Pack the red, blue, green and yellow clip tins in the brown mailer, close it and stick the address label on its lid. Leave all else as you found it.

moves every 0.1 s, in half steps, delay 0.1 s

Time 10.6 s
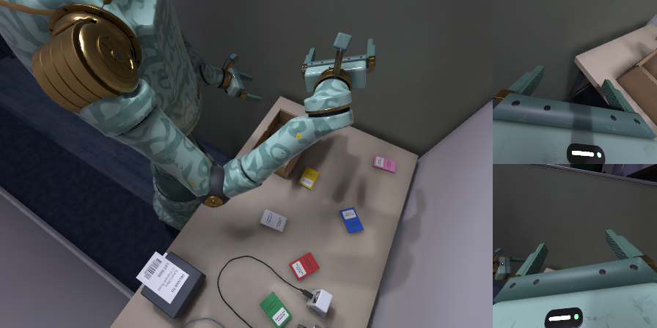C561 R552585376530510595590464476110e482624306 L509674435582553524528500404110e418627476

hold
hold
hold
hold
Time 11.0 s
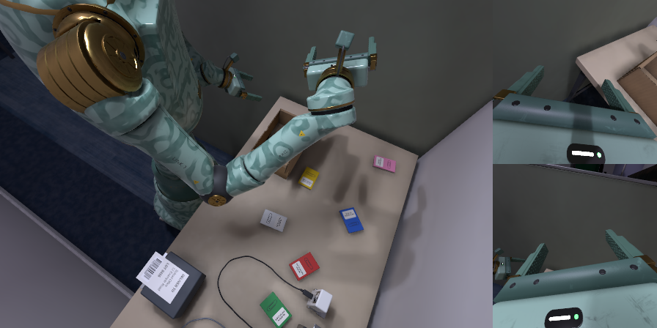C561 R553585376529510595590463476110e483624306 L509674436581553524529500404110e418627476

hold
hold
R482504497500492500460
R464512495502482501460
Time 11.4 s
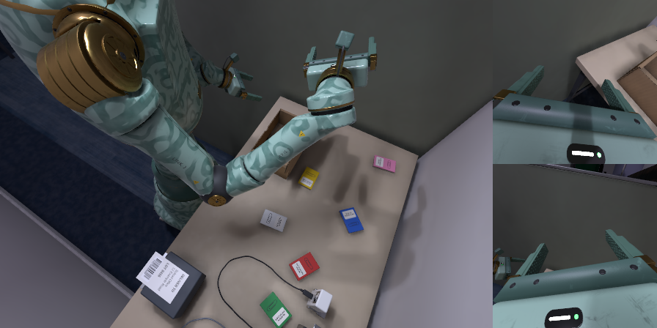C561 R553585376528510595590464477109e483624306 L509674436581553524529500404110e418627476

R437518488504470499473
R410520478509458499500e466508468
R389518465517450499500e456512467
R374514454526446498500e446514466
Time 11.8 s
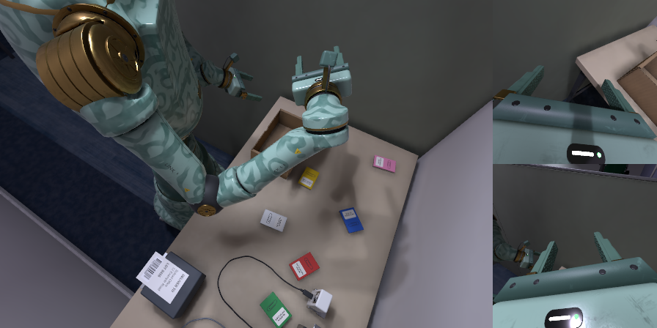C561 R537589373504505600593464498070e478626301 L509674436581553524529500404110e418627476

R375504438535448494500e437512468
R379494424542454494500e433510473
R389488413547462496500e426512477
R398486403553470498500e422510482
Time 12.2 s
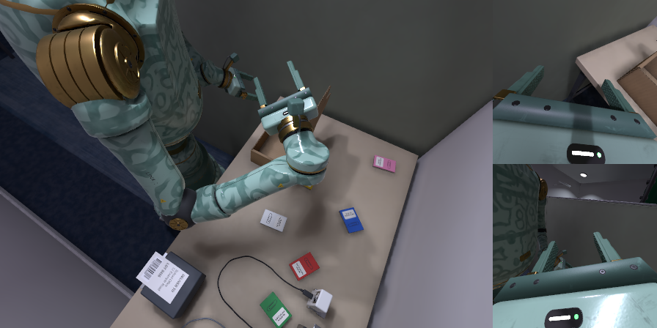C561 R508589356467475591588457520068e460629293 L509674436581553524529500404110e418627476

R407484395555480498500e414506488
R415484389557490499500e408504494
R421486385556500503500e403500503
R430488384555508507500
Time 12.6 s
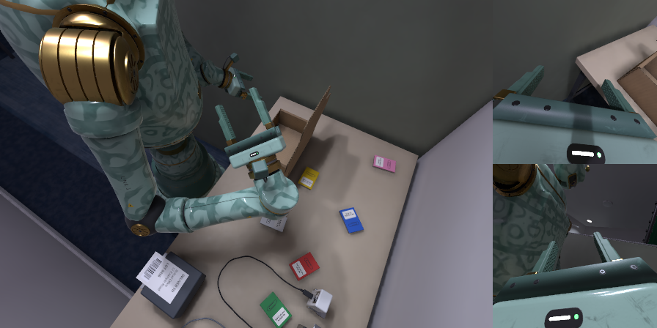C561 R492587335461445574587451510068e445630291 L509674436581553524529500404110e418627476

R440486383552520514500
R453486383548528521500
R469484385542536528500e407478523
R490486392537540535500e414470513
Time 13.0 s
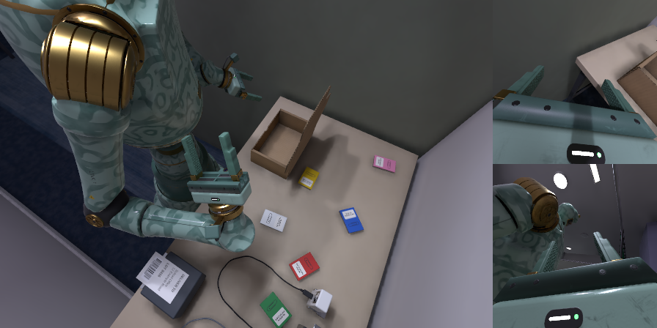C561 R480584309482418554591465478068e422628295 L509674436581553524529500404110e418627476

R513490397530540543500e426466502
R534498404526540550500e435464494
R554510410522538555500
R566522412521536559500
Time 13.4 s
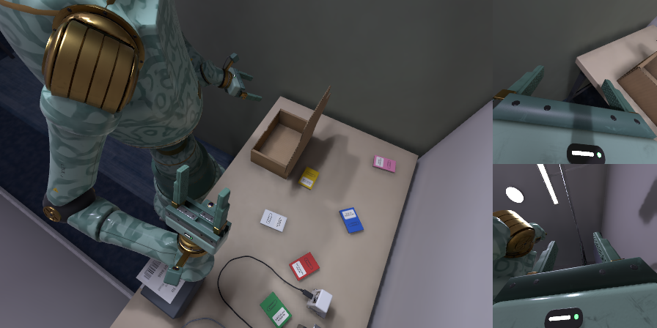C561 R485582288525410536584502446068e406621295 L509674436581553524529500404110e418627476

R573538414520532563500
R576554417519530565500e472468481
R575570421521528565500e479472481
R572584426521528565500e486478483
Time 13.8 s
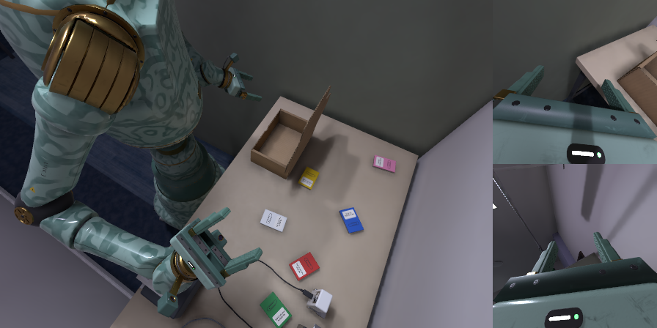C561 R501592270569429514559544432068e399614291 L509674436581553524529500404110e418627476

R565600432521526565500e492484485
R559612439519524567500e499488483
R551622445518522569500e503492482
R542630452518522571500e510496482
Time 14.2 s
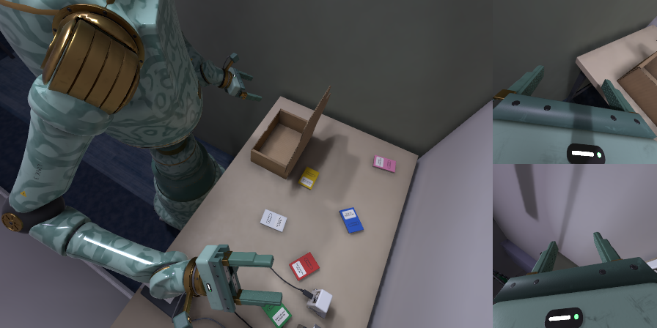C561 R516617255596475490512574434068e399611286 L509674436581553524529500404110e418627476

R531634462513522571500e517500480
R522636471511520571500
R513634479507516571500
R507628485502512572500
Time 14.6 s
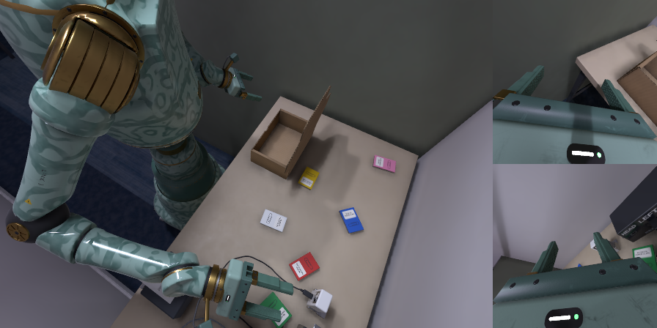C561 R521642248595520477470575441068e402611283 L509674436581553524529500404110e418627476

R499616491499510571500
R494604498494508572500e553508466
R494584500488504572500e563508465
R494566498483498568500e570504463
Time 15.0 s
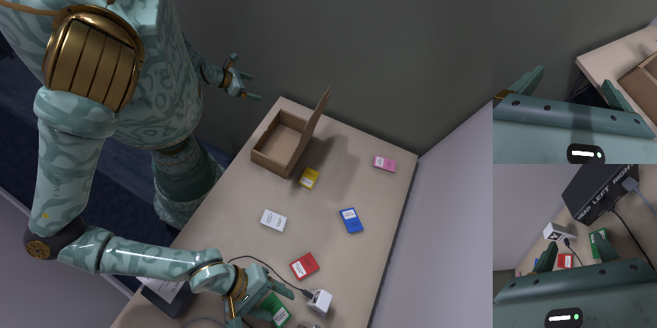C561 R521669247567568469431541441068e415613274 L509674436581553524529500404110e418627476

R495546496481496561500e569502467
R497530495482496551500e564504476
R499514497487496536500e548504486
R499504497492496525500e532502493
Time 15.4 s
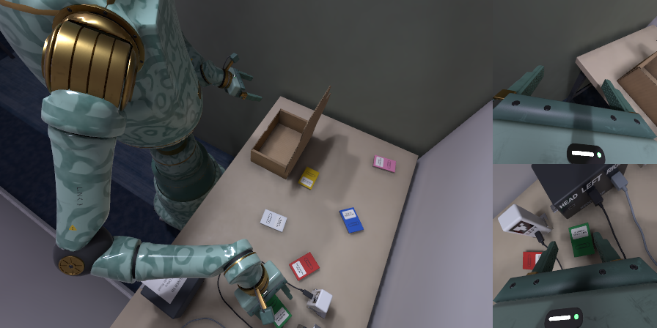C561 R521676246542582461424508436068e426614270 L509674436581553524529500404110e418627476

R499500497496498513500
hold
hold
hold
R501506498
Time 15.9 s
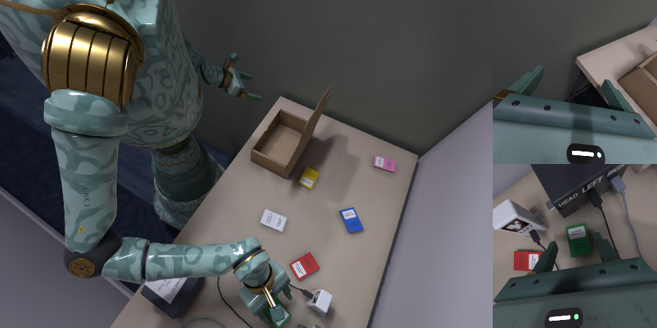C561 R521676246535584459424500435068e431614269 L509674436581553524529500404110e418627476

R503512497
R504520493
R505528491
R507534490
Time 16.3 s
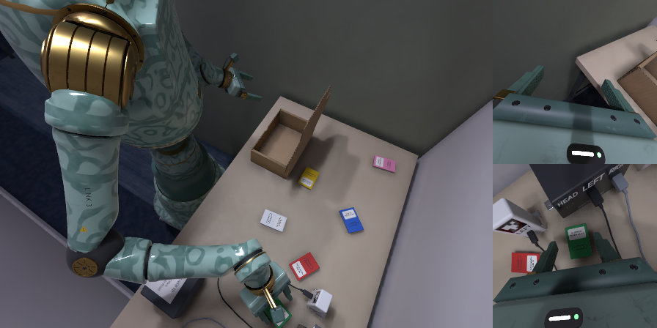C561 R521679245535584459424500435068e432615269 L509674436581553524529500404110e418627476

R508536488
R507530490
R504522493
R504514495
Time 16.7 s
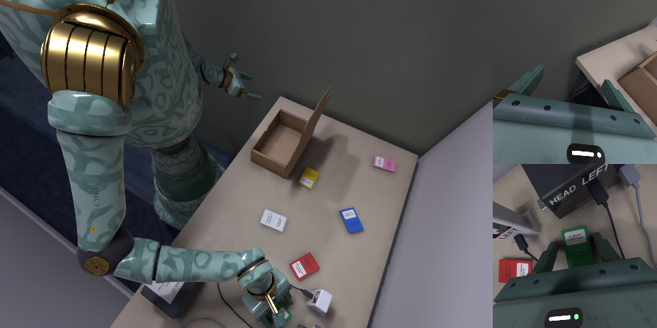C561 R523687242535584459424500435068e435616270 L509674436581553524529500404110e418627476

R503508497
hold
hold
R501504498501500498460
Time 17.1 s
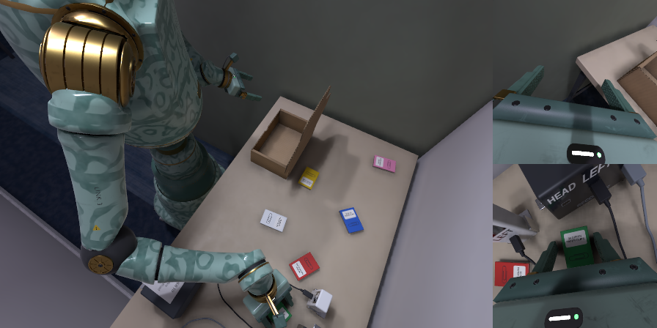C561 R523688242535584459424500435068e437617270 L509674436581553524529500404110e418627476

R501502498501500498460
R503502499500500500460
R503500499500500500490
R499492502500500500490
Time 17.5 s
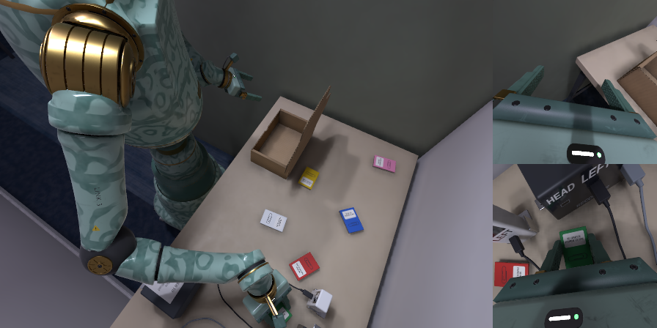C561 R523688242536584459424500435049e436617270 L509674436581553524529500404110e418627476

R496484505500500500490
R490468512
R481452519501502504500e475494499
R473440531501506509500
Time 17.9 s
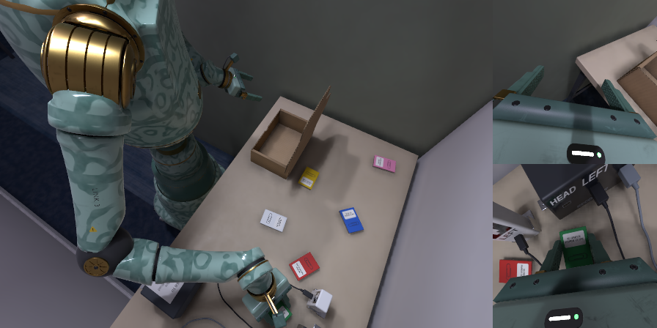C561 R522685243536584459424500435049e434615269 L509674436581553524529500404110e418627476

R468436549501510511500
R464440566500510513500
R464446581500508513500
R471456593501506511500e496536547
